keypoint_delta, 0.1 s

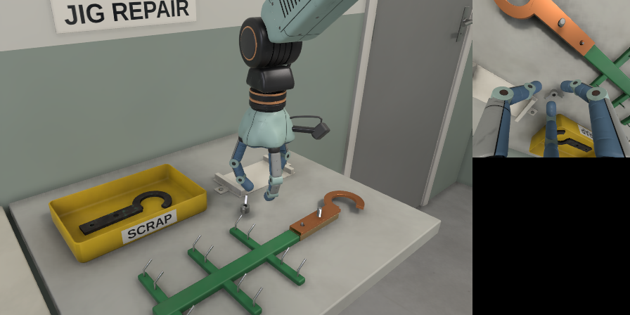R 51 349 587, 0 100 0, -69 0 -72, 36, tips 0 -26 146, 22 13 147, -23 13 147. Base. Camera 1225, 0 45 89, 100 0 0

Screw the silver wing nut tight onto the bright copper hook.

R477505500501500506498500496t500500500i500500500m499500500 B500500500
